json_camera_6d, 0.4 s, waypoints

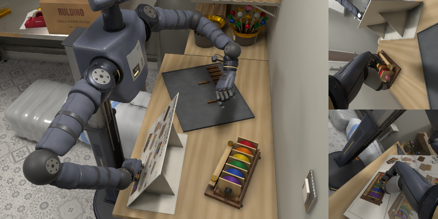R -120 275 1315, 26 59 76, -8 -77 63, 0, tips 14 38 123, 19 49 125, 6 44 70, -10 41 62, -21 39 56. L 281 -34 1426, 35 85 39, 70 -52 49, 40, tips 15 -9 124, 15 -84 126, 6 -44 74, -10 -40 66, -21 -39 60. Base. Camera 1170, -4 -72 -69
{"right": {"position": [-0.120, 0.275, 1.315], "rotation": [-0.962, 0.227, 0.150, -0.084, -0.774, 0.628], "gripper": 0.000, "thumb": [0.014, 0.038, 0.123], "index": [0.019, 0.049, 0.125], "middle": [0.006, 0.044, 0.070], "ring": [-0.010, 0.041, 0.062], "little": [-0.021, 0.039, 0.056]}, "left": {"position": [0.281, -0.034, 1.426], "rotation": [-0.624, -0.099, 0.776, 0.697, -0.519, 0.494], "gripper": 0.040, "thumb": [0.015, -0.009, 0.124], "index": [0.015, -0.084, 0.126], "middle": [0.006, -0.044, 0.074], "ring": [-0.010, -0.040, 0.066], "little": [-0.021, -0.039, 0.060]}, "base": [0.000, 0.000, 0.000]}

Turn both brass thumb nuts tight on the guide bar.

{"right": {"position": [-0.161, 0.276, 1.302], "rotation": [-0.962, 0.226, 0.150, -0.084, -0.774, 0.627], "gripper": 0.015, "thumb": [0.014, 0.020, 0.124], "index": [0.016, 0.073, 0.128], "middle": [0.006, 0.044, 0.073], "ring": [-0.010, 0.040, 0.064], "little": [-0.021, 0.039, 0.058]}, "left": {"position": [0.280, -0.034, 1.425], "rotation": [-0.624, -0.099, 0.776, 0.697, -0.519, 0.494], "gripper": 0.040, "thumb": [0.015, -0.009, 0.124], "index": [0.015, -0.085, 0.125], "middle": [0.006, -0.044, 0.074], "ring": [-0.010, -0.040, 0.066], "little": [-0.021, -0.039, 0.060]}, "base": [0.000, 0.000, 0.000]}
